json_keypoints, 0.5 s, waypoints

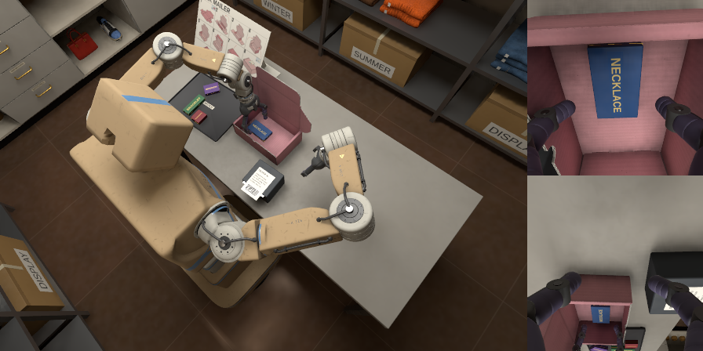R 413 -235 147, 0 35 -94, -100 0 0, 64, tips 0 -41 146, 0 40 147. L 446 78 60, 0 -21 -98, 100 0 0, 77, tips 0 47 146, 0 -46 147. Base. Camera 15 -493 1125, 24 34 -91, 68 -73 -9
{"right": {"points": [413.5, -276.2, 259.9, 455.3, -234.6, 147.4, 371.6, -234.4, 147.5], "thumb": [0.0, -40.6, 146.3], "index": [0.0, 39.8, 146.6]}, "left": {"points": [446.0, 104.0, 177.1, 494.7, 78.1, 60.1, 398.0, 78.3, 59.8], "thumb": [0.0, 46.9, 145.8], "index": [0.0, -46.3, 146.6]}, "base": [0.0, 0.0, 0.000]}

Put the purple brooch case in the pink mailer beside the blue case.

{"right": {"points": [413.5, -275.7, 260.0, 455.6, -234.2, 147.5, 371.6, -233.9, 147.5], "thumb": [0.0, -40.5, 146.3], "index": [0.0, 40.1, 146.6]}, "left": {"points": [438.0, 183.8, 234.5, 486.2, 157.9, 117.2, 389.4, 158.1, 117.3], "index": [0.0, -46.4, 146.6]}}
